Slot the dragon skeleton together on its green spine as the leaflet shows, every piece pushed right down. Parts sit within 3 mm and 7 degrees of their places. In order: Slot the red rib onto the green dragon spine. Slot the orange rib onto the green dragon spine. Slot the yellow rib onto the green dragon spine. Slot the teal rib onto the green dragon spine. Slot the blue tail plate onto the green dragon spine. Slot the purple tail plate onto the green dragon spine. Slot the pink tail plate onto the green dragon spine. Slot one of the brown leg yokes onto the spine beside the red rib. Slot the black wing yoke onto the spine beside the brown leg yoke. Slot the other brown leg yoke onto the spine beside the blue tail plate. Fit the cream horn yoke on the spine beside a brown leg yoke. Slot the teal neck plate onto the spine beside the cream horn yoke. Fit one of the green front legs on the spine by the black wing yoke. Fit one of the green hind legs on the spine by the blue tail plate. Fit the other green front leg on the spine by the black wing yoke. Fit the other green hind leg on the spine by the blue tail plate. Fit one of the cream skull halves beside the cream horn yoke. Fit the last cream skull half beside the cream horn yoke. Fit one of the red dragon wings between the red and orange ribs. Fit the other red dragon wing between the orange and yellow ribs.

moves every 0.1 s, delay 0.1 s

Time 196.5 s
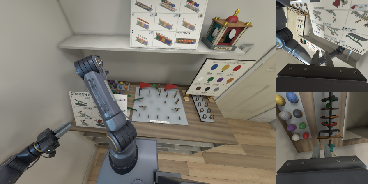C549 R411650399480598496487494401013e445563334 L407626296567497574427517566018e394588189 E414549

R543496470494499503500
R544503469494501502500
R544507470494502502500e518487492
R544510470493503501500
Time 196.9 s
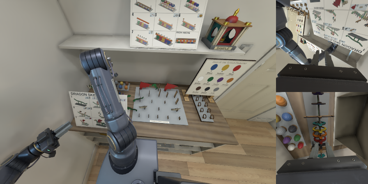C549 R429649387475596488489485402024e457553329 L407626296567497574427517566018e393589190 E414549

R544512470493503501500
R543513471494504501500
R544514470495504500500
R544515470495504500500
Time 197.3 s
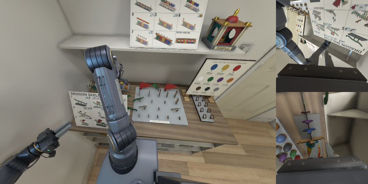C549 R446654376472594481485476404024e464549326 L407626296567497574427517566018e393589190 E414549

R544517471494504500500
R543519472494504500500
R542520473495504500500
R539521475496504500500
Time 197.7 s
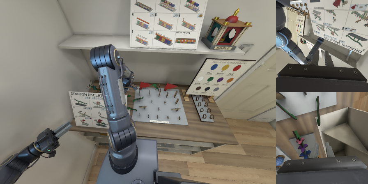C549 R466663362470592475478468408024e469549328 L407626296567497574427517566018e393589190 E414549

R535523478496504500500
R527522483497504499500
R520520488498503499500
R511515493
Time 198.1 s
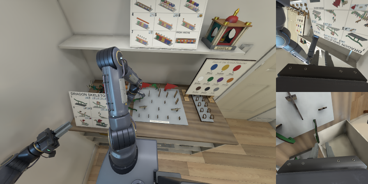C549 R479673353469591472473463411024e471554335 L406626296567497574427517566018e393589190 E414549

R504509497
R501504499
hold
hold
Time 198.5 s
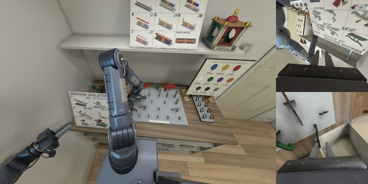C549 R481677352469591471472463412024e471557338 L406626296567497574427517566018e393589190 E414549

hold
hold
hold
R501500500
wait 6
R499507498501501504500
